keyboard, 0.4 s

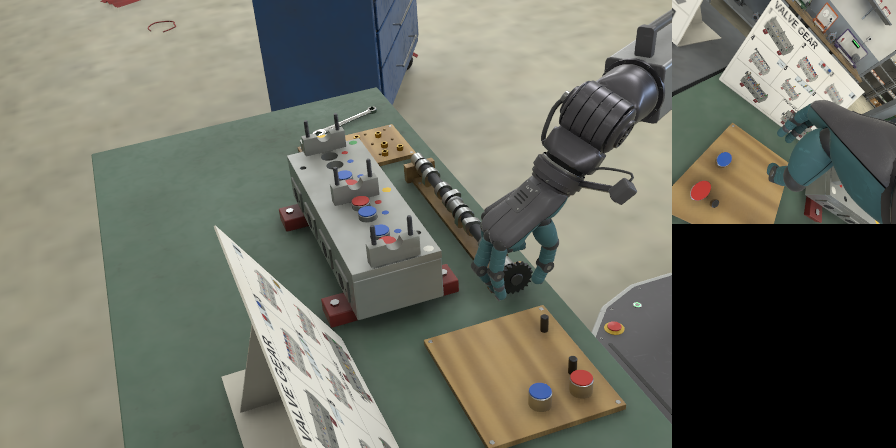R 155 685 869, 0 100 1, -96 0 -29, 42, tips 15 19 122, 24 76 123, 6 75 123, -9 31 79, -18 32 70. Base. Camera 850, -6 55 83, 99 12 0

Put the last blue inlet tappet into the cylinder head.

> d18 f78 s33
